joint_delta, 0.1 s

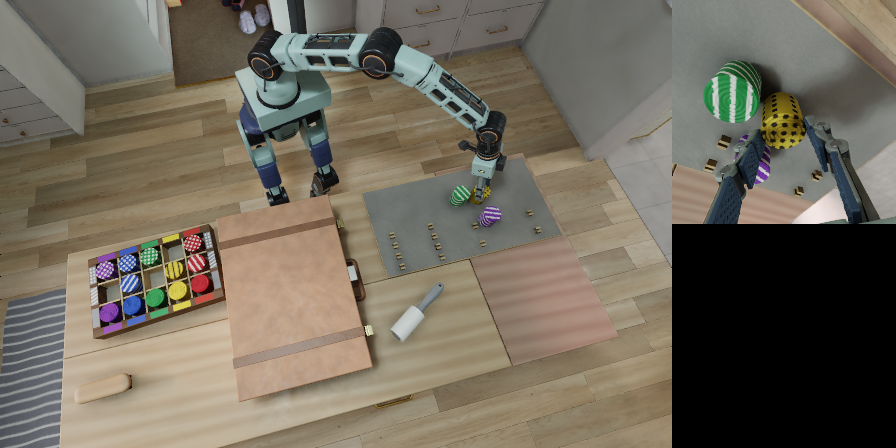R joints -40 63 1 52 -3 47 6, 610 480 81, 25 18 -95, -58 82 0, 54. Torso joints 424. Base. Camera 888 -196 1116, -34 16 -93, 44 90 -1

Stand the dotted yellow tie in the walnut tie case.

R500482501497500521499495 B500500500
